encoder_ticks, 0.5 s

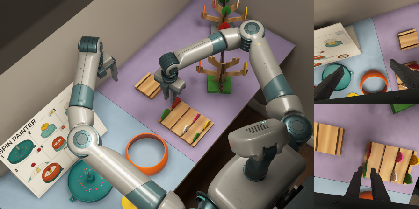R joints 94 33 -97 105 91 -84 -30, 602 -137 137, 0 0 -100, -98 -20 0, 22. L joints 100 15 -82 62 -87 104 -132, 749 102 306, 0 0 -100, 0 -100 0, 128. Torso joints 676. Camera -81 495 1636, 40 -33 -86, -67 -75 -3
3120,2428,944,3247,3085,1090,1709,22,3189,2216,1120,2752,1057,3230,547,128,676

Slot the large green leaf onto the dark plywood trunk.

3089,2387,936,3243,3053,1110,1791,22,3188,2216,1119,2753,1056,3229,547,128,677
